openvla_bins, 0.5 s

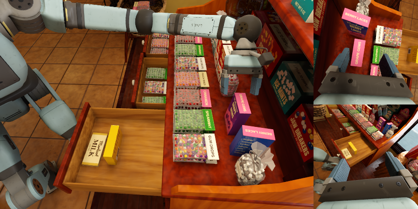R -369 157 258, 68 -25 69, 73 20 -65, 94. L 253 -44 569, -1 97 24, -100 -3 7, 79. Camera 1443, -4 -62 -79

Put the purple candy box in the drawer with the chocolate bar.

128 128 128 128 128 128 255 141 146 141 128 128 128 173
